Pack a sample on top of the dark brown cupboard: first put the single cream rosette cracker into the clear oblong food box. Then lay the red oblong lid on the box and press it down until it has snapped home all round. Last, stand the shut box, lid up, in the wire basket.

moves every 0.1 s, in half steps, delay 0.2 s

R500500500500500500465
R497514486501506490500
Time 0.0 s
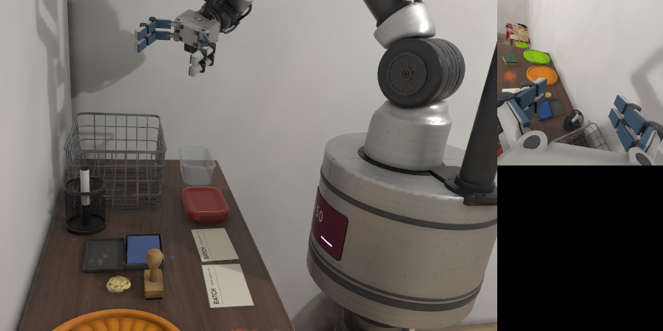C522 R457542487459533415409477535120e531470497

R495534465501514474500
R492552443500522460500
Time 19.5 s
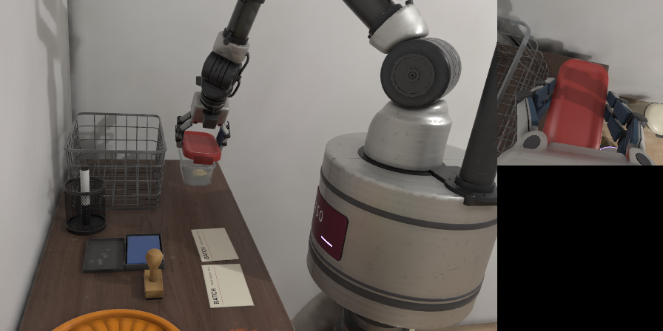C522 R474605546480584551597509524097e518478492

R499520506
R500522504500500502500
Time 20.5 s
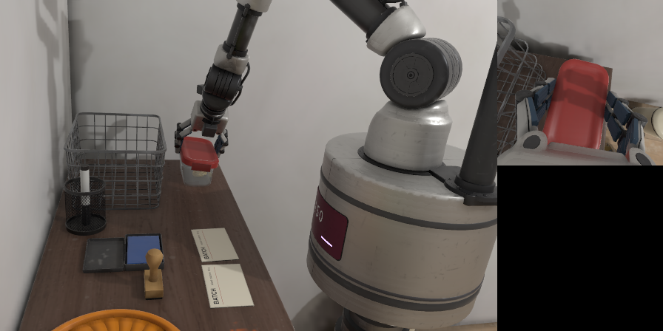C522 R472612550477582552596512524097e516484497

R492506503497500492500
R492508501499500488500
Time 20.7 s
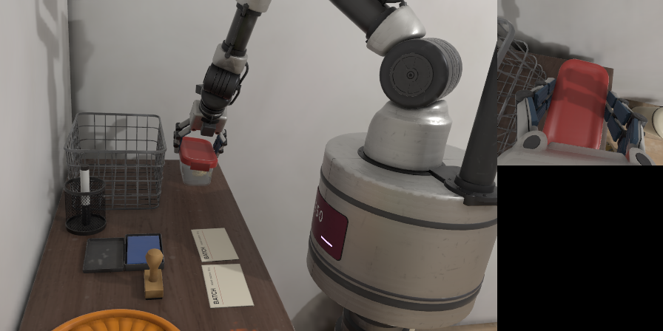C522 R472612551477583550596512523097e516484497

R494512499499500486500
R496512498497500486500
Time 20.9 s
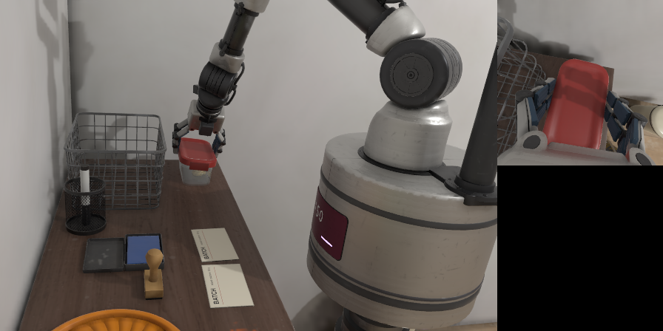C522 R471612551480585549597509523097e515485497

R498508496499500490500
R501506494501500494500
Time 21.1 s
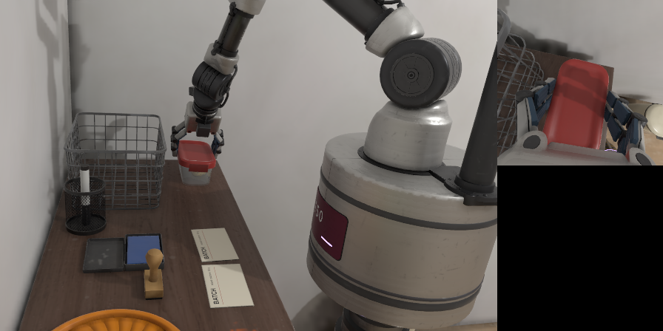C522 R470614551485586549597504523097e514487497

R500502496500500496500
hold
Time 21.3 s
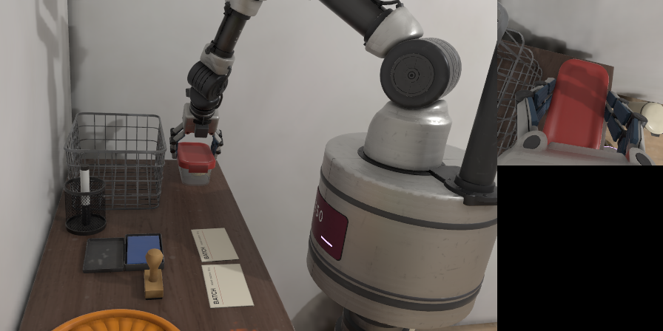C522 R470615551487586549597501523097e512488496

hold
hold
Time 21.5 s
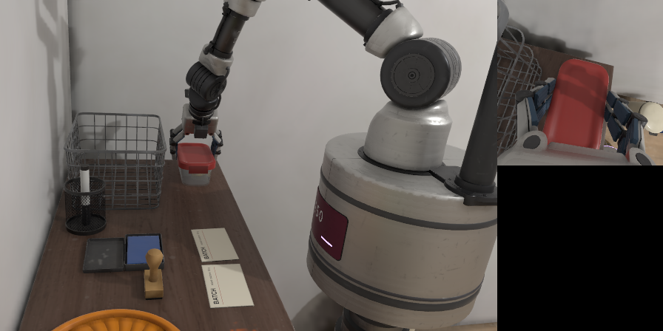C522 R470615550489587549597499523097e512488496

R500504500
R500510500
R500512500
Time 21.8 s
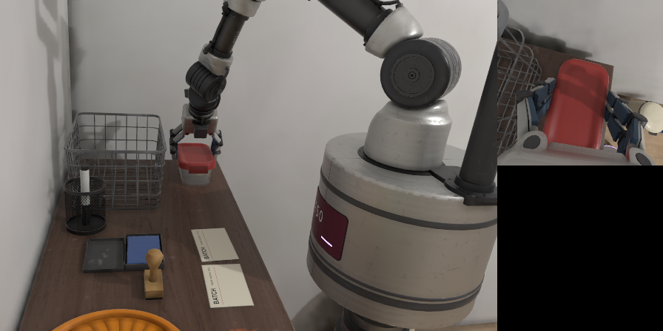C522 R470615550489587549597499523097e512488496

R500516500
R500520500
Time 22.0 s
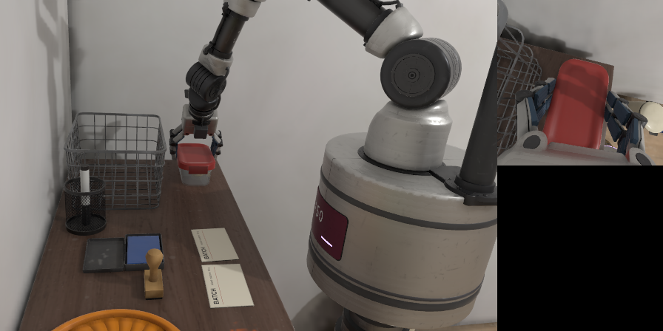C522 R470615550489587549597500523097e512489496

R500524500
R500526498
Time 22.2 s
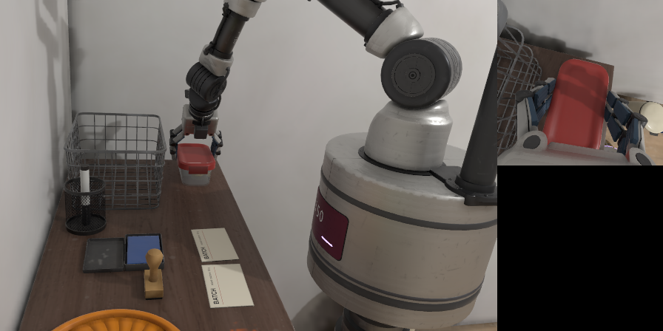C522 R470615550489586549597500523097e512489496

R500528498
hold
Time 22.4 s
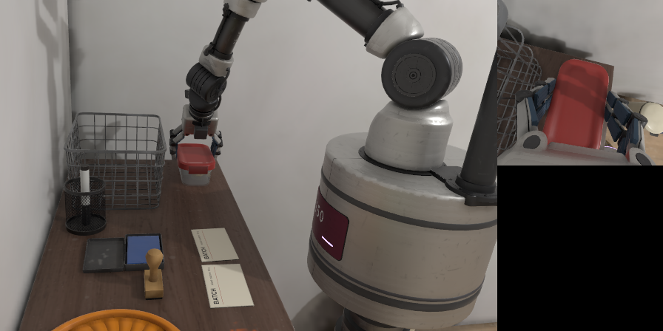C522 R470615550488586549597500523097e511489496

hold
R500494498
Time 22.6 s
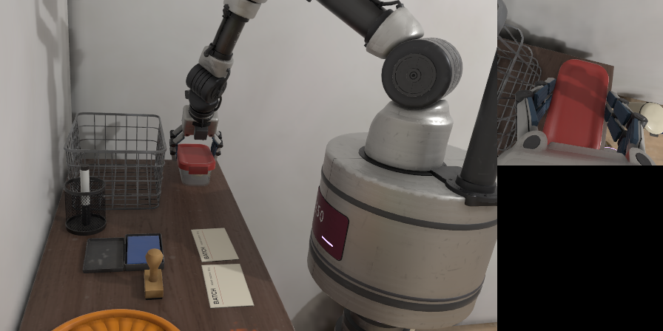C522 R470616550488586550597500523097e511489496

R500458498
R500414502
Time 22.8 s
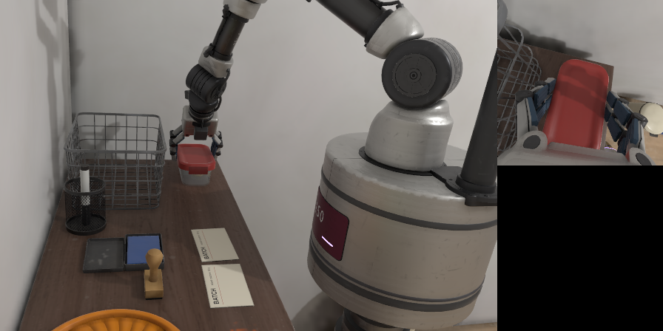C522 R470616550489586550597500523097e511489496

R502388500
R500380500
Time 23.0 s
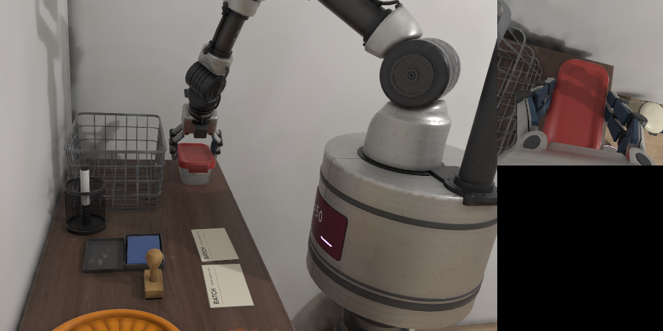C522 R470613550489586549597499523097e513487495

R496382500
R483386490
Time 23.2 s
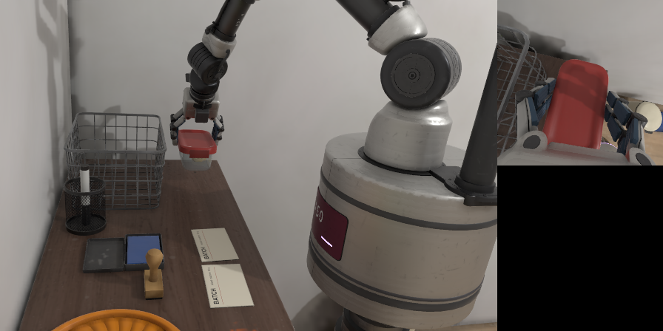C522 R470601550489586549597500523097e517479493

R466392481
R437420466
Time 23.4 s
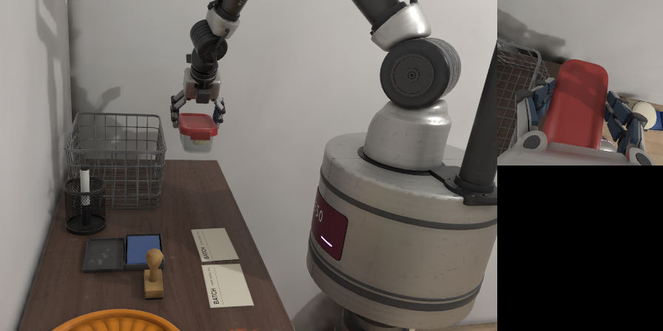C522 R470590550489587549597500523097e522472489

R414448455
R401476448
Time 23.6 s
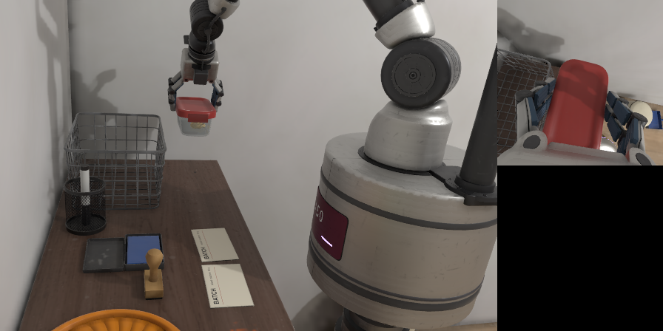C522 R467578548489587549597500523097e526467485

R397492444
R397504444
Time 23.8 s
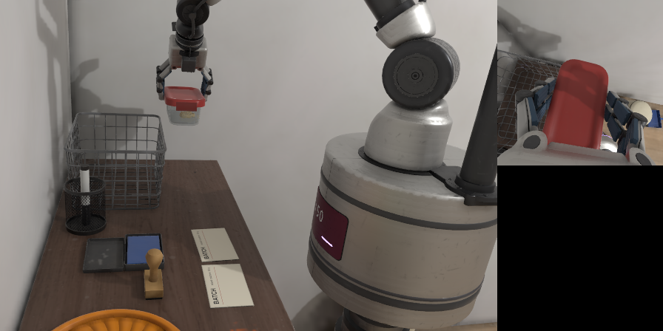C522 R459572544489587549597499523097e523467482

R399506446500498502500
R410508453
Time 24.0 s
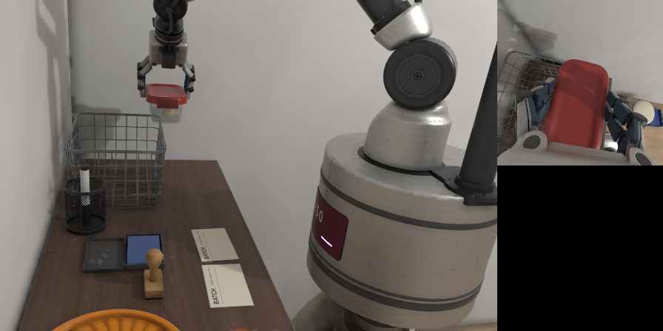C522 R448571538490587549597499523097e518471479

R426508461
R445508470
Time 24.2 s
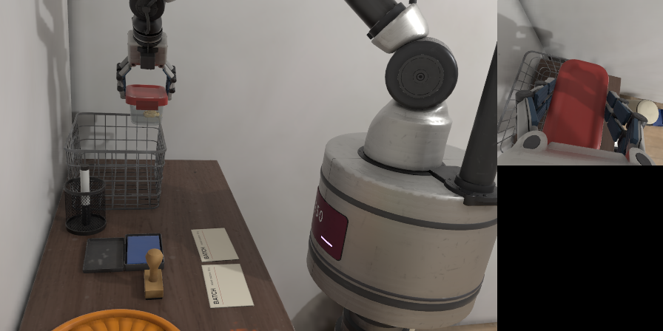C522 R437572532490587549597499523097e512476477

R462506478
R481504490
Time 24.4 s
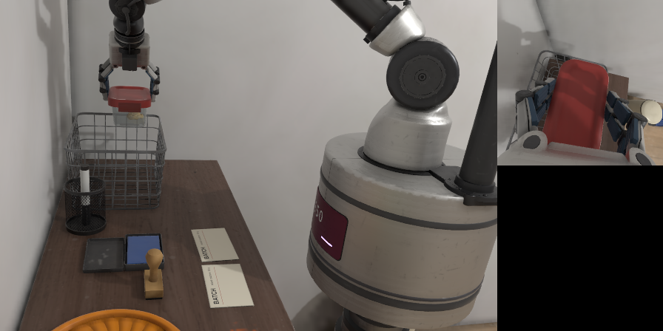C522 R429573528489587549597499523097e507481475

R494500497
hold
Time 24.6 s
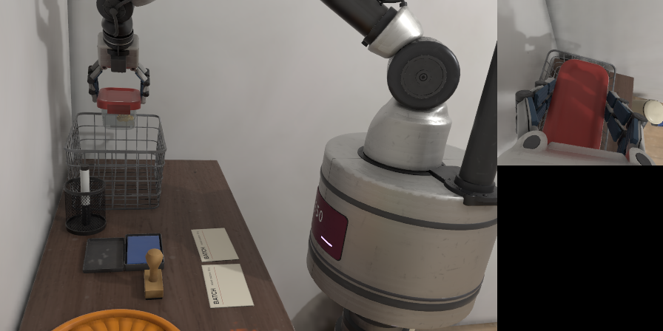C522 R425574525489587549597499523097e504485474

hold
hold
